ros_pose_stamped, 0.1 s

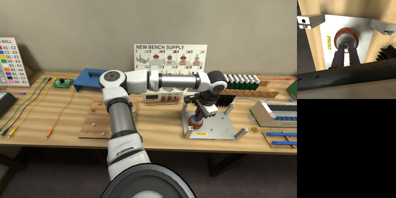R 608 -244 77, 0 0 -100, 96 28 0, 13. Base. Head 0 48. Camera 249 0 609, 67 0 -74, 0 -100 0
pose: {position: {x: 0.6077, y: -0.2438, z: 0.0767}, orientation: {x: -0.601, y: -0.799, z: 0.001, w: 0.001}}
gripper: {position: 0.0129}
base: {forward: 0.0000, left: 0.0000, turn_left: 0.000}
head: {pan: -0.001, tilt: 0.839}

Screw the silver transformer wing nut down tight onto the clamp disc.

pose: {position: {x: 0.6079, y: -0.2438, z: 0.0767}, orientation: {x: -0.604, y: -0.797, z: 0.001, w: 0.000}}
gripper: {position: 0.0232}
base: {forward: -0.0001, left: -0.0002, turn_left: 0.000}
